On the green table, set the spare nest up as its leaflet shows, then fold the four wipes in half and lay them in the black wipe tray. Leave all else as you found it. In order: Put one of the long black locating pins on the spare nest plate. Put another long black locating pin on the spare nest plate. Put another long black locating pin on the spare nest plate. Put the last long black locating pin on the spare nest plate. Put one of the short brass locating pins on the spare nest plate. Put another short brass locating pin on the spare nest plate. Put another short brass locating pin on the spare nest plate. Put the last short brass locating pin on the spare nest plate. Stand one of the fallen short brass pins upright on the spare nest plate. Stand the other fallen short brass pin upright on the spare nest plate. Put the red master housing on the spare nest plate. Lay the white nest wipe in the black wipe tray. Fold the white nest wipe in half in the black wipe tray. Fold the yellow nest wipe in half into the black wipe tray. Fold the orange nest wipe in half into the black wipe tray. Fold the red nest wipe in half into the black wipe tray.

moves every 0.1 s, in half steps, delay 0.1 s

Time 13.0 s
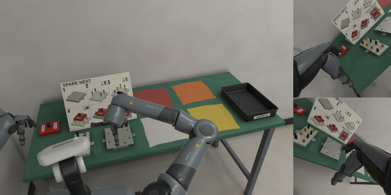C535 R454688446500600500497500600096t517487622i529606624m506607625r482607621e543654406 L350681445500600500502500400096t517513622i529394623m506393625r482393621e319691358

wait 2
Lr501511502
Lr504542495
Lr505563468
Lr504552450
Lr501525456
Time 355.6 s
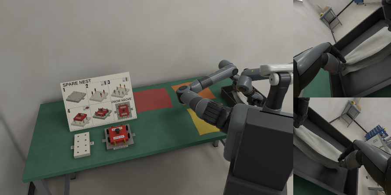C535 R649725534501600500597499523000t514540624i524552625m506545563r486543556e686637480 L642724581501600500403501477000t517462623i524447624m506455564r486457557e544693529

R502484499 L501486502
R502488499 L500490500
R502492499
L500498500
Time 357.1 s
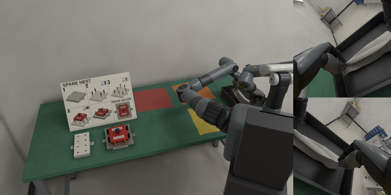C535 R650719534501600500597499523000t514540624i524552625m506545563r486543556e688634478 L642719581501600500403501477000t517462623i524447624m506455564r486457557e545691530

R499472498 L499468498e496482502
R499466498 L499464498
R497462497 L497462499
R497460497 L496460500
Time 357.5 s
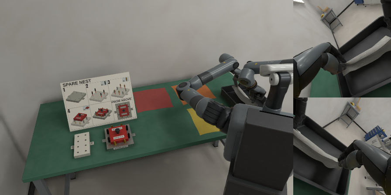C535 R650712533501600500597499523000t514540624i524552625m506545563r486543556e688631475 L641712580501600500403501477000t517462623i524447624m506455564r486457557e545687530

R499460498 L495460498
R499458498 L497458497
R497458497499500503500 L497458497
R497460497 L495460498501498502500
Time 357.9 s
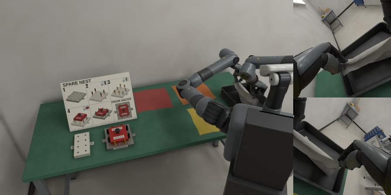C535 R649704533501600500597499523000t514540624i524552625m506545563r486543556e689628473 L640704580501600500403501477000t517462623i524447624m506455564r486457557e545685531

R494462496 L492460497
R490460498 L490460498499500503500
R488460497 L488460497
R488462497499500503500 L488462497
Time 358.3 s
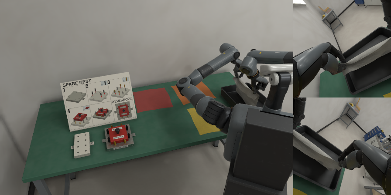C535 R647694532500600500597500523000t514540624i524552625m506545563r486543556e688625470 L638694579499600500403499477000t517462623i524447624m506455564r486457557e546680532

R488462497 L488462497
R488462497e491484489 L488462497499500503500
R487464495501500502500e489484489 L490464496
R488466497 L490464496
